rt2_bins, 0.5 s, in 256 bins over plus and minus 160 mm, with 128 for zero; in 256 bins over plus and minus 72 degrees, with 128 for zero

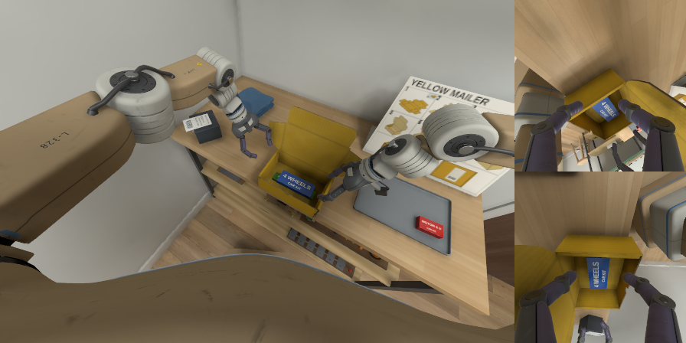R 362 -195 114, 18 33 -92, -88 47 0, 70, tips 0 -44 146, 0 43 146. L 493 23 119, -9 -49 -87, 58 -73 35, 53, tips 0 35 146, 0 -34 147. Base. Head 5 57. Camera 89 4 601, 53 5 -84, 8 -100 0

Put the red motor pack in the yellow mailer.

0 93 30 125 128 128 128 112 128 128 128 128 128 128 128 128 128 128 128 128 148 128 128 128 128 128 128 128 128 128 128 128
